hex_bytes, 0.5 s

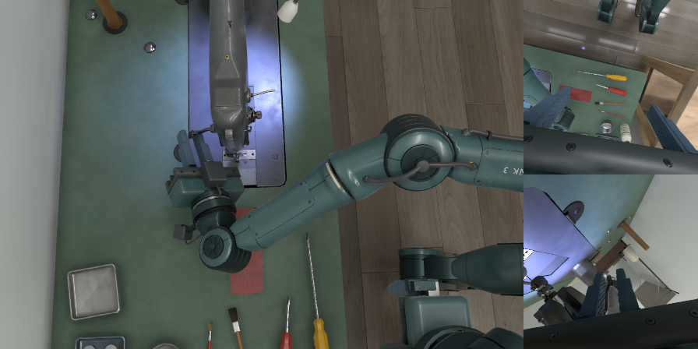R -121 780 236, -32 28 91, -84 -53 -13, 17. L 149 534 -67, 0 100 0, 4 0 -100, 110. Camera 881, 0 98 22, 100 0 0

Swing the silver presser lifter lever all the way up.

7668C77D365D785BEDD88800801800800800800000
